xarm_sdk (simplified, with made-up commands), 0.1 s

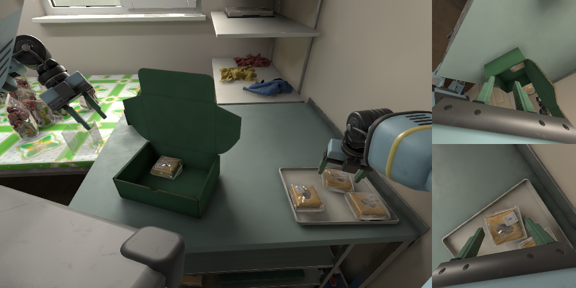R 654 -430 46, 27 -3 -96, -7 -100 1, 87. L 510 260 190, -1 -57 -82, 75 -54 37, 40. Base. Camera 115 -225 503, 76 24 -61, 30 -95 -1
right.set_servo_cartesian([653.7, -430.0, 45.7, 179.5, -15.6, -4.0])
right.set_gripper_position(673)
left.set_servo_cartesian([510.2, 260.1, 189.9, 155.7, 26.0, 43.1])
left.set_gripper_position(310)
base.move(0.0, 0.0, 0.0)

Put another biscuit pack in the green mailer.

right.set_servo_cartesian([653.7, -430.0, 35.7, 179.5, -15.5, -4.1])
left.set_servo_cartesian([510.1, 260.1, 189.6, 155.7, 26.0, 43.2])
base.move(0.0, -0.1, 0.0)
